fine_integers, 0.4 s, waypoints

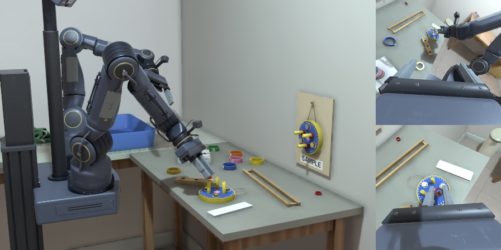R 415 -354 89, 46 -50 -73, -74 -67 0, 21. L 371 37 289, 2 -80 -60, -86 -33 40, 110. Base. Camera -172 -1765 579, 34 92 -21, 94 -35 -1
41484,-35397,8881,24477,-10775,9648,2112,37081,3736,28883,19912,-11083,5806,11000,0,0,0

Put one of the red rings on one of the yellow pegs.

41672,-35466,8081,24488,-10775,9650,1838,37081,3731,28877,19908,-11086,5815,11000,-43,1,1
